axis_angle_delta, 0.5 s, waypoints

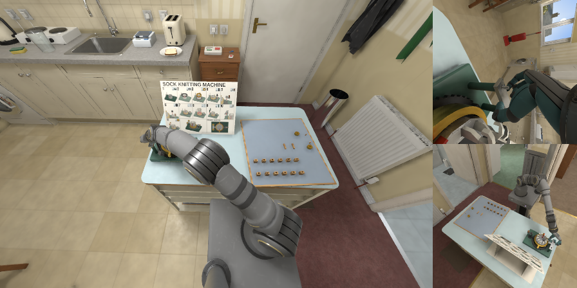R 455 499 99, 51 0 -86, 2 100 1, 17, tips 13 18 91, 14 59 92, 6 36 59. Base. Camera 12 162 698, 58 1 -81, 2 -100 0

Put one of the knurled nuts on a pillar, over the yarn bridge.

position: 0.0 0.0 4.8; gripper: 1.6; thumb: 0.0 0.0 0.0; index: 0.0 -0.1 0.0; middle: 0.0 0.1 0.3
base: 0.0 0.0 0.0
